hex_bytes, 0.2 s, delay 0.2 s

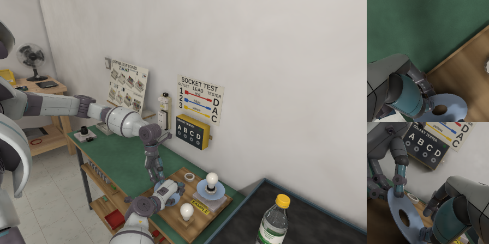R -6 730 689, 36 82 45, 53 -58 62, 24, tips 21 36 153, 30 80 155, 6 81 155. L -79 715 760, 43 63 -64, 48 -76 -43, 0, tips 22 -48 153, 34 -67 155, 9 -68 154. Base. Camera 772, 2 45 89, 100 -4 0

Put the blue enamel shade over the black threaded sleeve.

7E486F750800800800BB98008008008008008008008008008048017FE800800800FFF8008008007F98117FD7FB80D7FB800800800
